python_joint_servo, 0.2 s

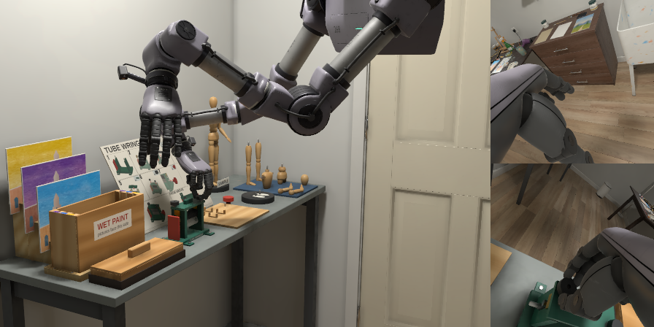R joints 16 26 62 51 -108 -135, 358 -426 124, 0 0 -100, -58 82 0, 18, tips 14 28 124, 22 62 125, 5 60 125, -11 40 63, -27 38 57. L joints 34 -12 91 131 108 -113, 597 198 373, 12 -2 -99, -13 -99 0, 96, tips 15 12 123, 26 -105 124, 5 -106 125, -16 -106 122, -40 -102 103. Torso joints 686. Base. Camera 760 1426 601, -28 -94 -20, -96 28 0
right.servo_j([0.283, 0.456, 1.088, 0.892, -1.892, -2.354])
right.gripper.move(0.018)
right.move_thumb(0.014, 0.028, 0.124)
right.move_index(0.022, 0.062, 0.125)
right.move_middle(0.005, 0.060, 0.125)
right.move_ring(-0.011, 0.040, 0.063)
right.move_little(-0.027, 0.038, 0.057)
left.servo_j([0.593, -0.202, 1.583, 2.279, 1.885, -1.969])
left.gripper.move(0.096)
left.move_thumb(0.015, 0.012, 0.123)
left.move_index(0.026, -0.105, 0.124)
left.move_middle(0.005, -0.106, 0.125)
left.move_ring(-0.016, -0.106, 0.122)
left.move_little(-0.040, -0.102, 0.103)
torso.move(0.686)
base.move(0.000, 0.000, 0.000)

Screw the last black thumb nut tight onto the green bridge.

right.servo_j([0.196, 0.532, 1.173, 1.091, -1.750, -2.078])
right.gripper.move(0.003)
right.move_thumb(0.016, 0.041, 0.121)
right.move_index(0.021, 0.054, 0.123)
right.move_middle(0.005, 0.054, 0.122)
right.move_ring(-0.011, 0.040, 0.060)
right.move_little(-0.027, 0.038, 0.055)
left.servo_j([0.591, -0.203, 1.584, 2.278, 1.885, -1.969])
